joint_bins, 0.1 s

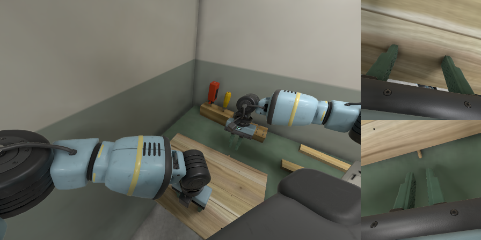R joints 108 72 -96 98 -82 81 84, 436 -419 52, -16 16 -97, 86 50 -6, 18. L joints 119 -14 -112 93 91 -68 49, 327 -134 28, 0 0 -100, -84 -54 0, 70. Torso joints 407. Base. Head -25 40. Camera 188 -34 533, 69 -32 -64, -42 -91 0

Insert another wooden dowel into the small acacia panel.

130 125 126 128 116 134 139 42 128 128 128 128 128 128 128 162 128 128 128 128 128 128
